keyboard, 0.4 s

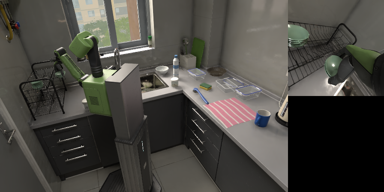R -756 583 1451, 0 100 -1, -72 0 69, 71, tips 15 4 124, 24 91 125, 6 89 125, -10 43 56. Base. Camera 1710, -4 51 86, 100 8 0

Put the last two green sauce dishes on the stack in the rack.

> a62 r46 s39 q11 x15
